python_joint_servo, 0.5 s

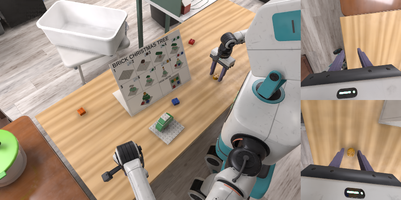R joints 91 91 -106 134 -100 80 -25, 288 -360 18, -1 0 -100, 93 -36 -1, 54. L joints 82 84 -78 119 -88 95 -68, 360 390 102, 0 0 -100, 97 -23 0, 54. Torso joints 374. Base. Camera 168 575 1001, 30 -49 -82, -86 -51 0
right.servo_j([1.593, 1.589, -1.843, 2.342, -1.741, 1.396, -0.430])
right.gripper.move(0.054)
left.servo_j([1.439, 1.458, -1.353, 2.076, -1.543, 1.653, -1.183])
left.gripper.move(0.054)
torso.move(0.374)
base.move(0.000, 0.000, 0.000)

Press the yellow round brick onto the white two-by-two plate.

right.servo_j([1.587, 1.588, -1.847, 2.341, -1.749, 1.386, -0.428])
right.gripper.move(0.014)
left.servo_j([1.437, 1.459, -1.354, 2.077, -1.545, 1.650, -1.183])
